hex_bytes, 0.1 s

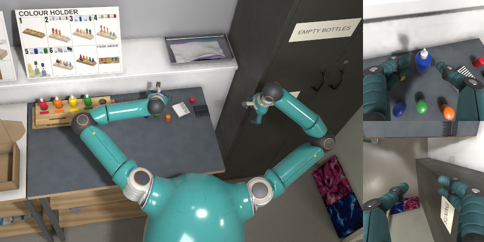R 445 1304 933, -6 97 25, -19 -25 95, 53, tips 0 -36 145, 12 34 147, -12 34 147. L 49 1444 1104, 7 66 75, 100 -1 -8, 46, tips 0 32 145, 12 -31 147, -12 -31 146. Base. Camera 1526, 9 83 55, 99 -11 0

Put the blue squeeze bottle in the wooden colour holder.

80080080080080080093E8008008008008008008008008007F57FF847807810808AE9800800800800800800800800800800800800
